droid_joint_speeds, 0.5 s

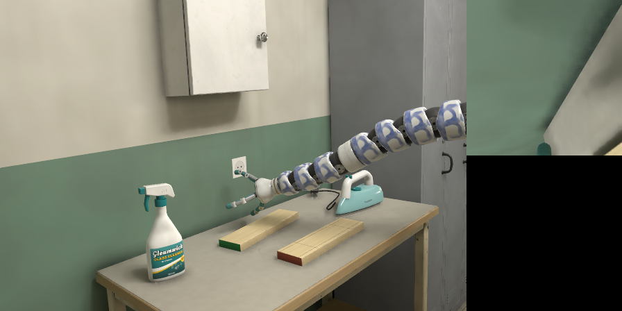R joints -74 30 31 -8 -26 5 -132, 997 265 116, 89 32 -31, -41 31 -86, 142, tips 0 -96 138, 83 48 138, -83 48 138. Torso joints 510. Camera -59 1285 517, 71 -68 -16, -70 -72 -6

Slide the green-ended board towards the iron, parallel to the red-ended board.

[0.12, 0.16, 0.05, -0.09, -0.01, -0.08, 0.08, 0.00, 0.000, 0.011, 0.006, -0.018, -0.010, 0.013, 0.016, -0.008, 0.012, 0.000]
